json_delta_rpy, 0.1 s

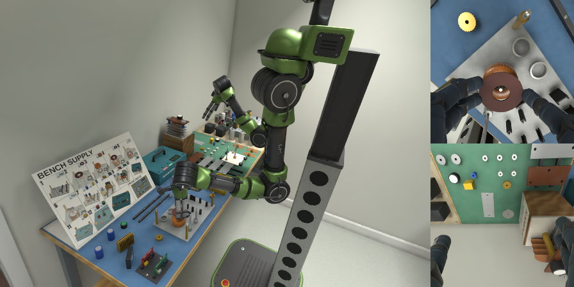R 534 -265 1063, 37 -3 -93, -6 100 -6, 126, tips 0 -75 146, 12 74 147, -12 74 147. L 335 342 875, 2 0 -100, 72 -70 1, 48, tips 0 33 146, 12 -32 147, -12 -32 146. Base. Camera -71 938 1556, 37 -81 -46, -88 -46 9

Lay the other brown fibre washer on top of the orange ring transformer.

{"left": {"position": {"x": -0.5, "y": -0.1, "z": -4.8}, "rotation": {"roll": -0.3, "pitch": -0.4, "yaw": -0.1}, "grip": 0.26}}
